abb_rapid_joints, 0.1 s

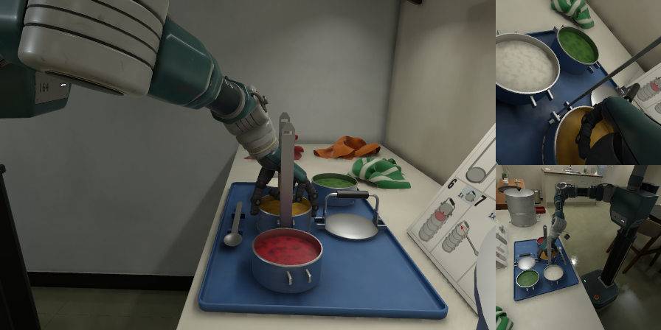R joints 85 39 -107 104 52 -57 68, 547 -66 44, -13 -2 -99, 97 20 -14, 63, tips 10 -5 123, 19 31 85, 3 115 123, -15 113 119, -18 33 81. Torso joints 688. Camera 432 -657 325, 9 95 -30, 100 -9 -1
MoveAbsJ [84.7,39.2,-106.9,103.7,52.3,-56.7,67.8], vmax, fine, tool0;
g_MoveTo 63.4;
Set_thumb [9.7,-5.5,123.2];
Set_index [19.5,30.6,85.4];
Set_middle [2.7,115.2,123.4];
Set_ring [-14.8,112.6,118.8];
Set_little [-17.8,33.4,80.6];
Set_torso [688.4];

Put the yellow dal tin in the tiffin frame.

MoveAbsJ [84.6,39.2,-106.9,103.6,52.4,-56.7,67.8], vmax, fine, tool0;
g_MoveTo 40.1;
Set_thumb [13.7,1.8,122.6];
Set_index [19.4,30.6,85.9];
Set_middle [3.4,107.9,124.5];
Set_ring [-14.5,107.9,119.6];
Set_little [-17.1,33.4,81.4];
